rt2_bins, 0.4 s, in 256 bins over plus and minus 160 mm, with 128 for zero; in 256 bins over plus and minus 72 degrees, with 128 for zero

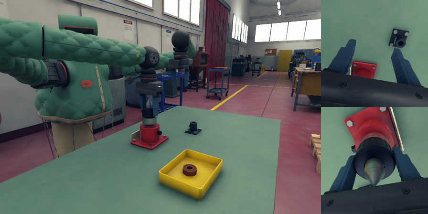R 693 -132 133, 0 0 -100, -99 14 0, 58. L 695 118 218, 0 0 -100, 100 -2 0, 60. Base. Camera 1147 -707 337, -55 80 -25, 82 57 -1

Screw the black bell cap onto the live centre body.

0 128 128 128 128 128 45 141 128 128 128 128 128 128 116 128 128 128
